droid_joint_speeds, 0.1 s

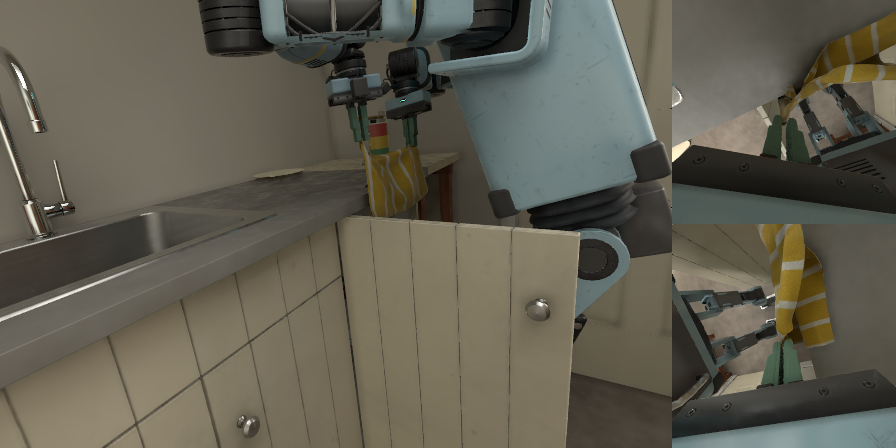R joints 101 33 -83 136 91 -85 18, 274 -66 1002, -11 18 -98, 99 -8 -13, 2. L joints 112 41 -85 134 101 -93 54, 306 140 1039, -8 1 -100, -64 -77 4, 8. Torso joints 469. Base. Camera -94 836 1064, 56 -78 -26, -83 -55 -12

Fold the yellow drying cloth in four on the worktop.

[-0.12, 0.08, -0.06, -0.26, -0.05, 0.05, -0.34, 1.00, -0.18, -0.09, -0.12, -0.43, -0.18, 0.01, -0.37, 0.95, 0.000, 0.000, 0.000, 0.00]
